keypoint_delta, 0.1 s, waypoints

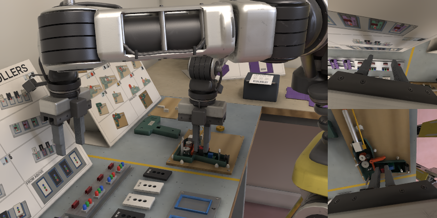R 92 453 905, 1 100 0, 95 -1 -31, 13. L -212 395 802, 0 100 0, 49 0 87, 52. Base. Camera 495, 0 36 93, 100 1 0

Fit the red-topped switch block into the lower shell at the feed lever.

R501500499498499502498499501 L500500500 B499500500
